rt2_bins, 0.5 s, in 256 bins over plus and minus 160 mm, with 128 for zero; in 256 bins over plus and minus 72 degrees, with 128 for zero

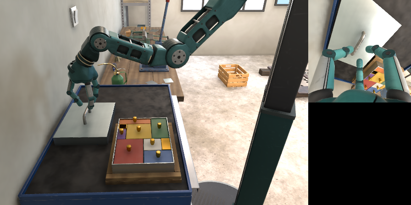R 508 372 1063, 0 0 -100, -88 -47 0, 37, tips 0 -27 152, 23 13 153, -23 13 152. Base. Camera -39 927 1485, 39 -78 -49, -89 -45 0

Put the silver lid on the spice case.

0 128 128 104 128 128 128 191 128 128 128 128 128 128 128 128 128 128 128 128
